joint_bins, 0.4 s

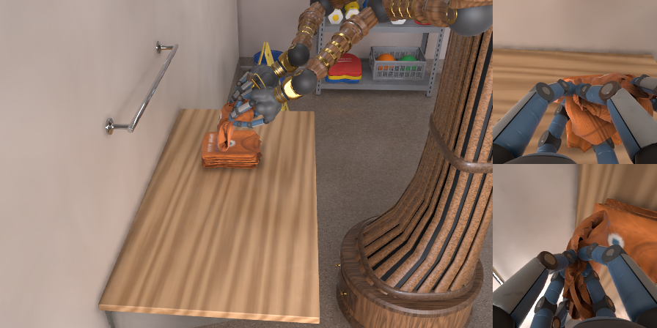R joints 51 65 -113 120 2 -66 -49, 728 -92 210, 81 17 -55, -50 69 -52, 3, tips 0 -7 180, 17 4 179, 2 15 181, -16 1 180. L joints -78 78 119 118 -2 -55 51, 728 32 210, 81 -18 -55, 30 -69 66, 3, tips 0 14 179, 12 2 180, -2 -10 180, -13 -2 179. Torso joints 455. Base. Camera 668 1550 1080, 1 -82 -57, -100 0 -3

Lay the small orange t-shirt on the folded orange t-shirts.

123 133 134 114 138 141 124 0 128 128 128 128 128 128 128 128 128 128 128 128 139 130 124 113 119 136 131 0 128 128 128 128 128 128 128 128 128 128 128 128 128 128 128 128
